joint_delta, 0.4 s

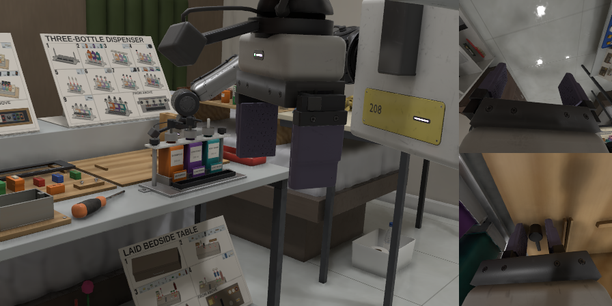R joints 66 101 -98 95 92 -58 -32, 272 -672 22, 0 0 -100, 43 -90 0, 34. L joints 107 60 -95 102 101 -98 42, 506 347 294, 0 0 -100, 0 -100 0, 94. Torso joints 297. Base. Camera 719 740 400, -37 -90 -23, -93 38 4

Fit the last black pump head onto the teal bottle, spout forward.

R500500500500500500500466 B500500500
